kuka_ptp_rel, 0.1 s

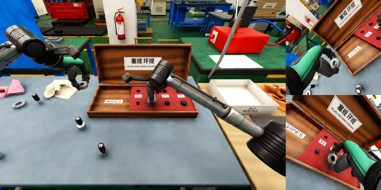R joints 65 24 -59 99 29 -89 57, 566 -36 63, 0 0 -100, 100 -1 0, 36, tips 15 19 124, 23 70 125, 6 72 125, -10 43 56, -22 41 51. L joints 68 59 -47 108 61 -78 30, 560 245 154, 0 0 -100, -99 17 0, 32, tips 15 -22 124, 24 -69 126, 6 -69 125, -10 -42 56, -22 -42 51. Torso joints 230. Base. Head 0 33. Camera 151 0 449, 75 0 -66, 0 -100 0

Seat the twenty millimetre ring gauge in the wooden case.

R: PTP_REL {A1 -0.26, A2 0.04, A3 -0.12, A4 -0.06, A5 -0.21, A6 0.27, A7 0.07}
R: GRIP(21.5)
L: PTP_REL {A1 0.00, A2 -0.02, A3 -0.01, A4 -0.05, A5 0.00, A6 0.01, A7 -0.03}
L: GRIP(17.1)
